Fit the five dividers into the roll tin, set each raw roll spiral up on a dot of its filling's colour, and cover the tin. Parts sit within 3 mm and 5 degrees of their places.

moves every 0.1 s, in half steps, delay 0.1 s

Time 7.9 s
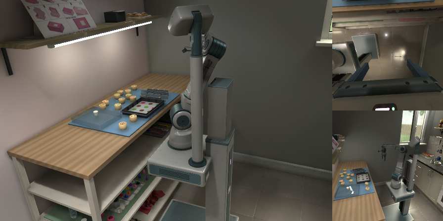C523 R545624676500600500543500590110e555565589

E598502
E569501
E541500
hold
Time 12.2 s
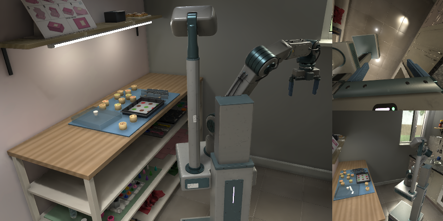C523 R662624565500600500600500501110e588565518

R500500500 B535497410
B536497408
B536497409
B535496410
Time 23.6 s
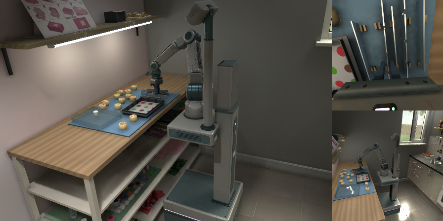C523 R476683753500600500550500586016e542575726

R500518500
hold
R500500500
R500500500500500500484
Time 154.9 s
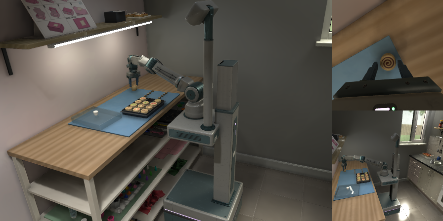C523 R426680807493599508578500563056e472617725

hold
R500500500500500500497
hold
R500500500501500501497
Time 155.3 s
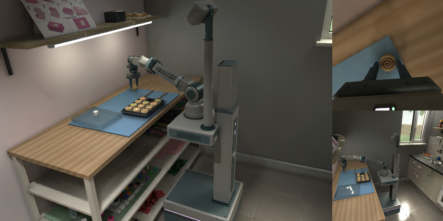C523 R426681807493599508578500563050e472618725

hold
R501500499500500500497
hold
R500500500500500500497
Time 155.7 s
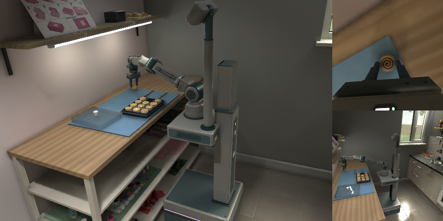C523 R426681807493599508578500563047e472617725

R500496500500500500497
R500476500500500500497
R502452496500500500497
R512430475500506500497
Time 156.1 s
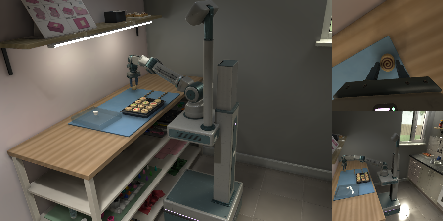C523 R426678807493599508578500563044e472617725

R521424450500512500497e489422433
R534442419500516500497
R543472399500516500500
R549494388499516499500
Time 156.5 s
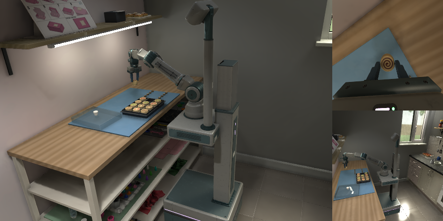C523 R431666795493599509582501557042e471603713

R552498388500518497500
R549500388499518499500e516432392
R549502388499518499500
R549502388499516499500
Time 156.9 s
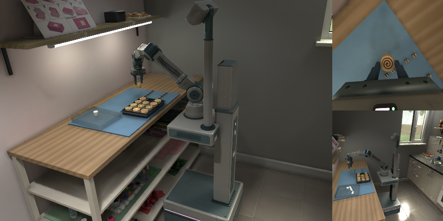C523 R440665773494599509589501546042e473586690

R549500388499516499500
R549500388500518500500
R547500390500518500500e551454411
R547500390499516499500
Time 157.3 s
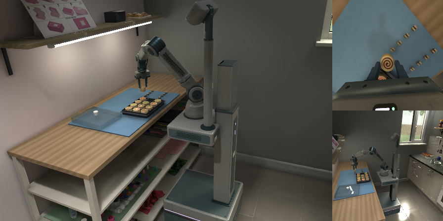C523 R450666751495599510594501535042e481574672

R547500390499516499500
R546502391499516499500
R544504398499516499500e565474428
R532514426500512497500e538490447
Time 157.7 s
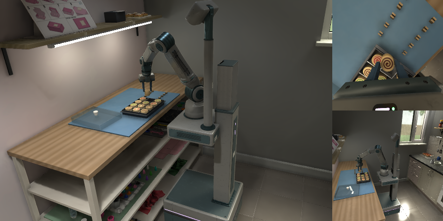C523 R460666726497599510597501523042e498564652

R520524457501508499500
R506520483
R502508496499502499500
hold
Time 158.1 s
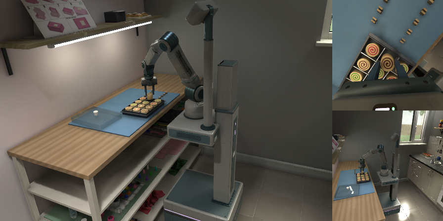C523 R463669721498599511598500520042e500564648

hold
hold
R499510499
R499522499
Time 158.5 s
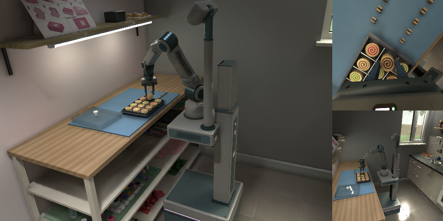C523 R463670721498599510598500520042e499565649

R499536499
R500542500
R500538500
R500526500
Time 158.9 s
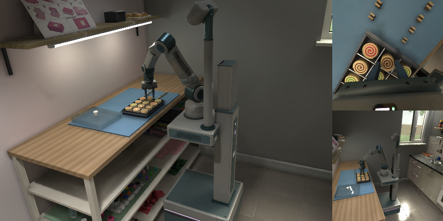C523 R463677720498599510598500520042e495566650

R500512500501500501500
R500504500501500501510
R500502500
hold
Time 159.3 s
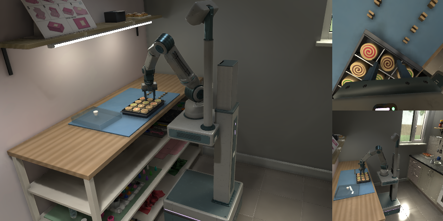C523 R462679720498599511598500520052e494567651

hold
hold
hold
R500478500
R497454497499500501494
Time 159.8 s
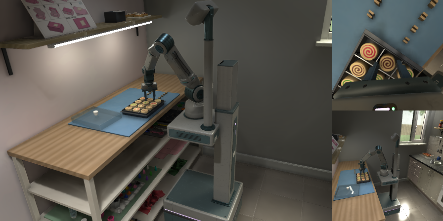C523 R462679720498599511598500520052e494567651

R478434485497498500500
R454432469497496500500e518498467
R428452452497494497500
R411478441
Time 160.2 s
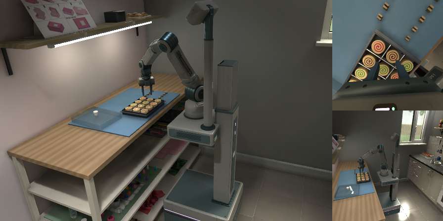C523 R454666715498600509598500522046e498565645

R403496438496496498500
R400502435496494501500
R404500436496494501500
R403500435497494500500e457538472
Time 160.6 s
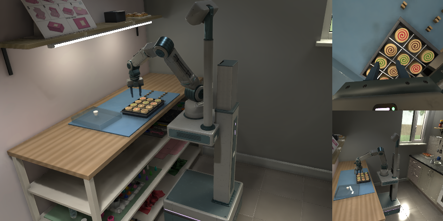C523 R437666704498600507597500525046e493570641

R402500436497496500500e454542474
R402500436497496500500e455542479
R403500438496496501500e457542486
R403500437494494500500e454544489
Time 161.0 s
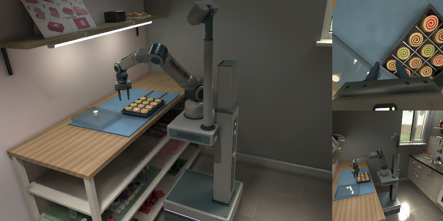C523 R418665691499600505596500528046e484578635

R403500435496494498500
R403498438497494500500
R404500436496494501500
R403500438496496501500
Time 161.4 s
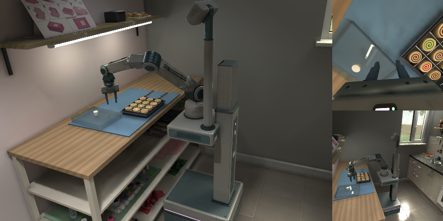C523 R396665677500600502595500532046e472589634

R404500439497496500500
R411500443497496500500e447564517
R435508457
R458516473499498501500
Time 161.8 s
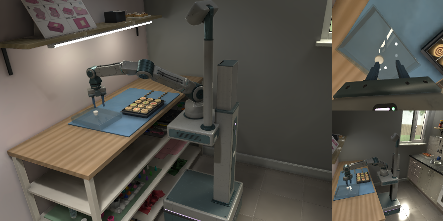C523 R379666665500600501594499535046e462601637

R481514488499498501500
hold
hold
hold
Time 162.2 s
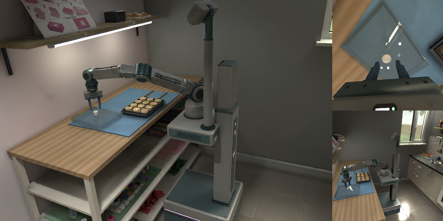C523 R376668664500600500594500535046e460604638

hold
R496510504
R493522507
R493536507
R496538504
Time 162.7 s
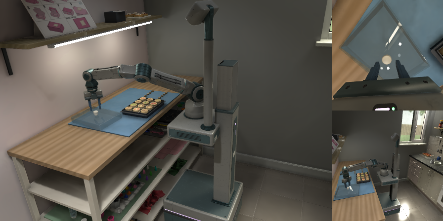C523 R375670665500600500594500535046e460605638

R499534501
R499528501
R500516500
hold
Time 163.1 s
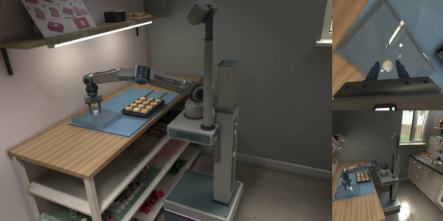C523 R375677665500600500594500535046e458608638

hold
R500498500500500500460
R500500500500500500460
R500500500500500500466
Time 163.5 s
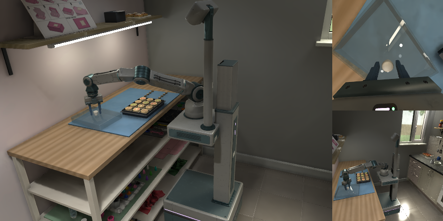C523 R375678665500600500594500535031e458608638

hold
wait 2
R500476500
R501452501
R506426503500496500500
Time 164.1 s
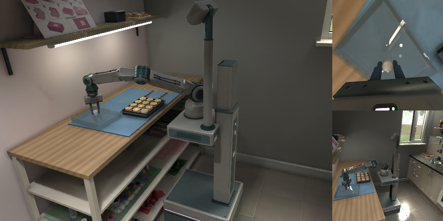C523 R375674665500600500594500535030e459606639

R512418507500488500500e518468508
R529430514500476500500e528456498
R547452521500466500500e538448491
R561476527500460500500e546442487
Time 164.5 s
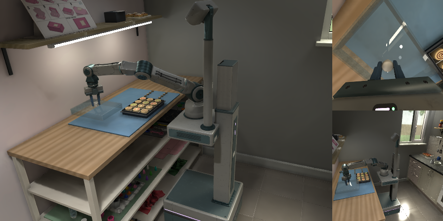C523 R380661667500600500587500549030e464598639

R567490530500460500500
R570498531500460500500
R570498531501460499500
R571498532501458499500
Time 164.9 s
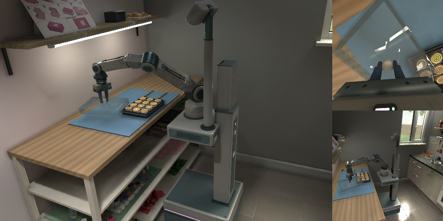C523 R394659673499600500570501572030e474586638

R570498531501458499500
R570498531500460500500
R568498532500460500500
R568498532500460500500e546460517
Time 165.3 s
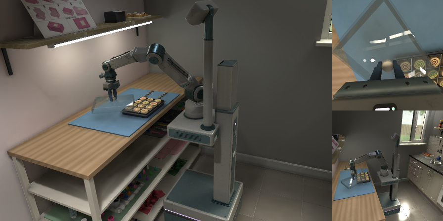C523 R406660679499600500550501587030e481578640

R570498531501460499500
R570498530501460499500
R568498532500458500500
R568498532500458500500
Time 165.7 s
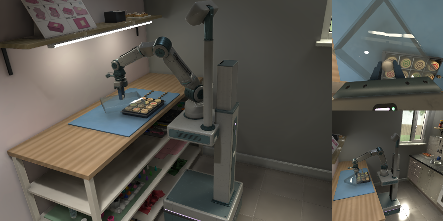C523 R421660686499600500519500598030e493568646

R570498531500460500500
R570498530501460499500
R568498532501460499500
R568498532500460500500
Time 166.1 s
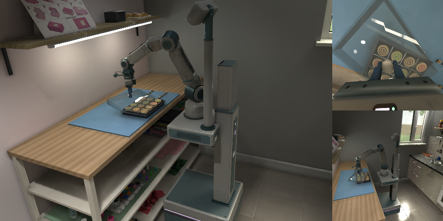C523 R433660691499600500494500600030e502563651

R567500530500460500500
R567506530500460500500
R561514527501462499500
R546526520501470499500e514494512
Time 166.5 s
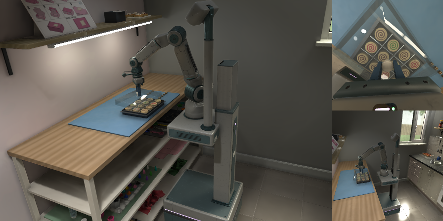C523 R447661697499600500466500594030e513558659

R525532512500482500500
R508526503500492500500
hold
hold
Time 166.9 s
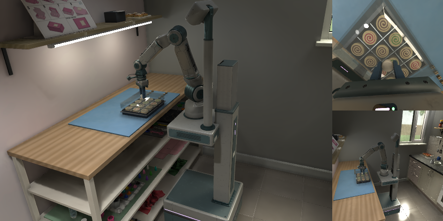C523 R452666699499600500455500589030e513557660

hold
hold
R501502501
R503506503
R503510503
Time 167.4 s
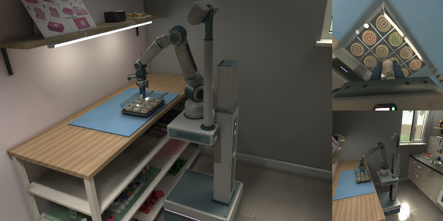C523 R452667700499600500455500589030e513557660

R501512501
R500514500
R499514499
R500510500
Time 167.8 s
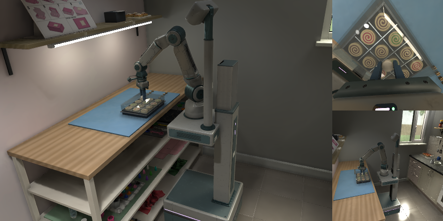C523 R452670700499600500455500589030e511558660

R500506500
R501504501
hold
R500498500
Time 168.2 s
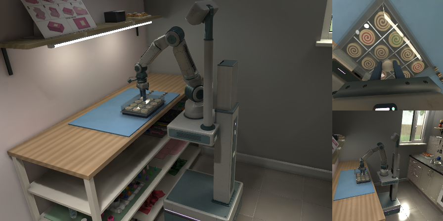C523 R452671700500600500455500589030e510558660

hold
hold
R500500500500500500520
hold
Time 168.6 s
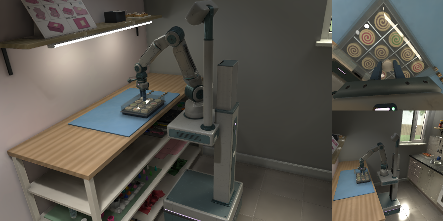C523 R452671700499600500455500589030e510558660

hold
hold
R500490500
R500474500
R500448500
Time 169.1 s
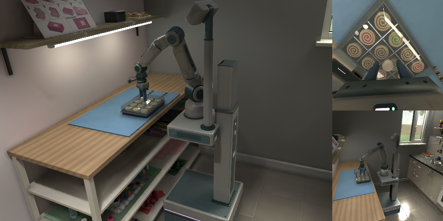C523 R452670700499600500455500589050e510558660

R501426501
R500410500
R501406501
R500418500
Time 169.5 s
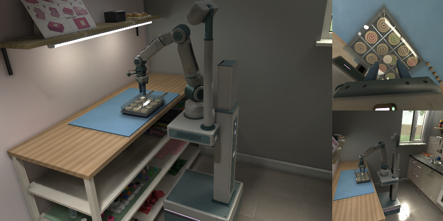C523 R452657700499600500455500589050e521555663

R500440500
R500464500
hold
hold
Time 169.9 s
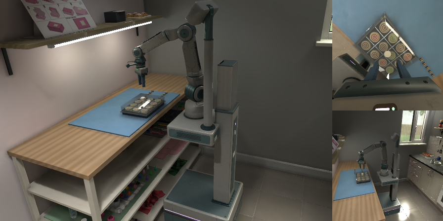C523 R452643700499600500455500589050e529554668

hold
hold
hold
hold
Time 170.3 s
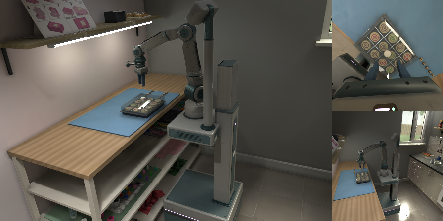C523 R452643700499600500455500589050e529554668

hold
hold
hold
hold
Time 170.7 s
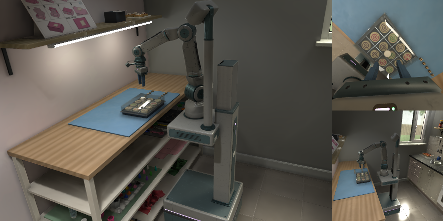C523 R452643700499600500455500589050e529554668

done
